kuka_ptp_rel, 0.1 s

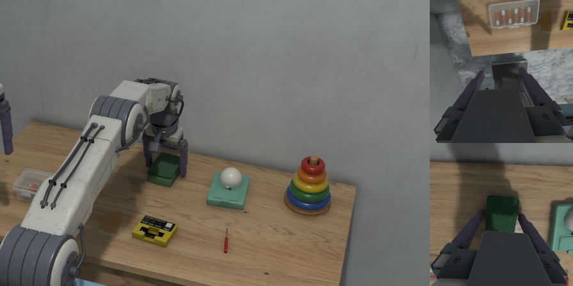R joints 0 72 43 2 53 2, 934 -182 23, 21 2 -98, -6 -100 -3, 80. L joints -16 6 116 0 58 16, 602 91 241, 0 0 -100, 0 -100 0, 80. Torso joints 705. Camera -452 -626 1075, 81 19 -56, 26 -96 5

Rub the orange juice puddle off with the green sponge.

; hold
